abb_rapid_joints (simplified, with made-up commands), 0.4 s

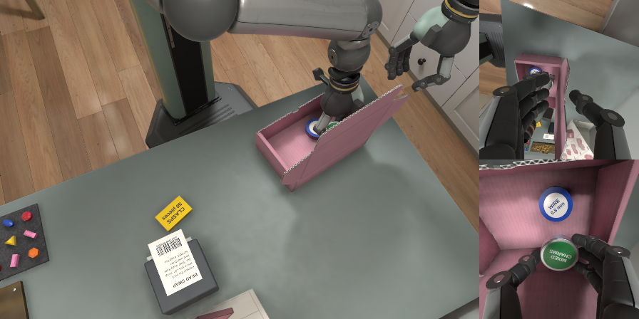R joints 88 -6 -111 73 -68 -9 81, 558 80 84, 21 -1 -98, 3 100 0, 52, tips 0 -35 145, 23 27 146, 0 35 146, -23 27 146. L joints 116 33 -126 91 -58 27 -31, 598 188 249, 2 -20 -98, 100 0 2, 29, tips 0 24 145, 23 -23 146, 0 -22 146, -23 -23 147. Torso joints 798. Base. Camera 769 -356 835, -34 24 -91, 58 81 0
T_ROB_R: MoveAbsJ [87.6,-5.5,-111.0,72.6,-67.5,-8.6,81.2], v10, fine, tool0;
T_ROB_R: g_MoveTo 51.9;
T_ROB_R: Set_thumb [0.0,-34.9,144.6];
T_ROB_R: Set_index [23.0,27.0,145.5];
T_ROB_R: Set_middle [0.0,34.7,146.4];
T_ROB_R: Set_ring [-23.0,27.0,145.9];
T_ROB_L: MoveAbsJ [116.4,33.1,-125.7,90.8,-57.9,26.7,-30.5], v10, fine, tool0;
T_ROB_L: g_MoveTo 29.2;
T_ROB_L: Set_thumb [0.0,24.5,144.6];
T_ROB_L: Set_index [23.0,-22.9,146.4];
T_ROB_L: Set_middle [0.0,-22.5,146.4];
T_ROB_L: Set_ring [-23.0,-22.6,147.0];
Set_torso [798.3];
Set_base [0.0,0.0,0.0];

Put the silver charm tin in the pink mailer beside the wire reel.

T_ROB_R: MoveAbsJ [81.2,-7.7,-114.5,65.3,-62.1,-11.0,76.9], v200, fine, tool0;
T_ROB_R: g_MoveTo 37.0;
T_ROB_R: Set_thumb [0.0,-20.9,141.6];
T_ROB_R: Set_index [23.0,23.5,144.8];
T_ROB_R: Set_middle [0.0,22.0,144.4];
T_ROB_R: Set_ring [-23.0,22.0,144.8];
T_ROB_L: MoveAbsJ [116.4,33.1,-125.7,90.8,-57.8,26.7,-30.6], v10, fine, tool0;
T_ROB_L: g_MoveTo 29.7;
T_ROB_L: Set_thumb [0.0,24.9,144.7];
T_ROB_L: Set_index [23.0,-22.7,146.5];
T_ROB_L: Set_middle [0.0,-22.8,146.5];
T_ROB_L: Set_ring [-23.0,-22.9,147.2];
